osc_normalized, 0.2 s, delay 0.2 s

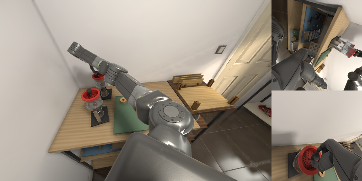R 597 -516 1121, 1 0 -100, -9 -100 0, 13, tips 15 26 124, 16 64 125, 7 44 63, -10 42 56, -22 41 51. L 256 48 950, -4 -91 42, -30 41 86, 96, tips 15 12 123, 21 -106 124, 4 -106 125, -13 -107 122, -28 -104 102. Base. Head -63 41. Camera 28 -75 1481, 35 -68 -65, -89 -46 0

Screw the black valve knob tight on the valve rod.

[0.005, -0.007, -0.002, 0.000, -0.006, 0.419, 0.65, -0.001, -0.015, 0.000, 0.000, 0.012, 0.001, 0.000, 0.000, 0.000, 0.000, 0.000, 0.000, 0.000, 0.000, 0.000, 0.003, -0.004, -0.001, 0.000, 0.000, 0.000, -1.00, 0.000, 0.000, 0.000, 0.000, 0.000, 0.000, 0.000, 0.000, 0.000, 0.000, 0.000, 0.000, 0.000, 0.000, 0.000, 0.000, 0.000, 0.000, 0.000, 0.000]
